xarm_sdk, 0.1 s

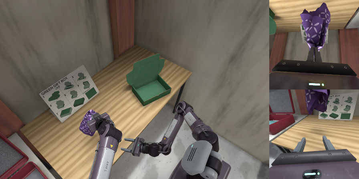R 483 -29 919, 89 36 -28, 37 -93 0, 60. L 636 43 1212, 80 -22 -56, 27 96 1, 3. Base. Camera 144 302 2073, 39 -50 -77, -77 -63 1
right.set_servo_cartesian([482.9, -29.3, 918.8, -179.1, -73.8, 21.0])
right.set_gripper_position(465)
left.set_servo_cartesian([636.4, 43.5, 1211.7, 178.6, 55.9, 163.1])
left.set_gripper_position(23)
base.move(0.0, 0.0, 0.0)

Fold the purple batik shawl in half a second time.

left.set_servo_cartesian([627.9, 43.8, 1230.4, 180.1, 59.8, 162.3])
left.set_gripper_position(7)
base.move(-0.2, 0.0, 0.0)
